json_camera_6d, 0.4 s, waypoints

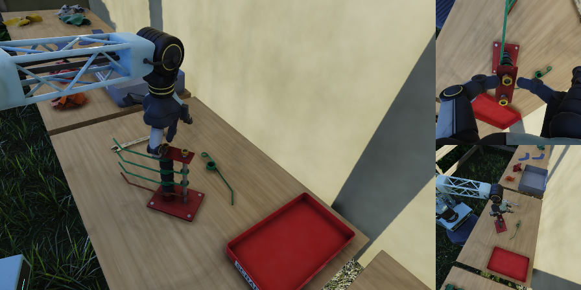R -148 3 734, -8 73 68, 23 -65 73, 31, tips 0 -28 158, 30 124 157, 0 26 160, -30 122 159. Base. Camera 716, 9 -76 -64
{"arm": {"position": [-0.148, 0.003, 0.734], "rotation": [-0.970, -0.213, 0.118, 0.231, -0.646, 0.727], "gripper": 0.031, "thumb": [0.000, -0.028, 0.158], "index": [0.030, 0.124, 0.157], "middle": [0.000, 0.026, 0.160], "ring": [-0.030, 0.122, 0.159]}, "base": [0.000, 0.000, 0.000]}

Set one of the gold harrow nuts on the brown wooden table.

{"arm": {"position": [-0.148, 0.002, 0.734], "rotation": [-0.967, -0.220, 0.129, 0.243, -0.639, 0.730], "gripper": 0.020, "thumb": [0.000, -0.023, 0.158], "index": [0.030, 0.124, 0.157], "middle": [0.000, 0.020, 0.160], "ring": [-0.030, 0.125, 0.157]}, "base": [0.000, 0.000, -0.001]}
